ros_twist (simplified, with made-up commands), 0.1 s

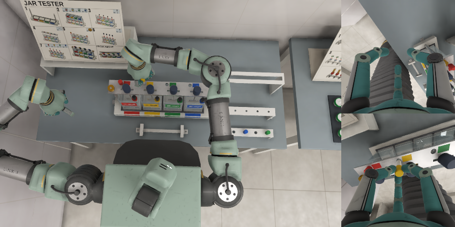R 480 85 280, 0 0 -100, -72 -69 0, 14, tips 0 -13 146, 15 9 146, -12 8 146. L 330 393 300, 0 -1 -100, 100 -2 0, 47, tips 0 31 147, 27 -16 147, -27 -16 147. Base. Camera 80 -44 1283, 24 0 -97, 3 -100 0

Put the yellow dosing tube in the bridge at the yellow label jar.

right_twist: {linear: {x: 0.001, y: 0.000, z: -0.086}, angular: {x: 0.00, y: 0.00, z: 0.00}}
right_gripper: {position: 0.000}
right_thumb: {thumb_x: 0.000, thumb_y: 0.000, thumb_z: 0.000}
right_index: {index_x: 0.000, index_y: 0.000, index_z: 0.000}
right_middle: {middle_x: 0.000, middle_y: 0.000, middle_z: 0.000}
left_twist: {linear: {x: 0.000, y: 0.000, z: 0.000}, angular: {x: 0.00, y: 0.00, z: 0.00}}
left_gripper: {position: 0.047}
left_thumb: {thumb_x: 0.000, thumb_y: 0.000, thumb_z: 0.000}
left_index: {index_x: 0.000, index_y: 0.000, index_z: 0.000}
left_middle: {middle_x: 0.000, middle_y: 0.000, middle_z: 0.000}
cmd_vel: {linear: {x: 0.000, y: 0.000}, angular: {z: 0.00}}
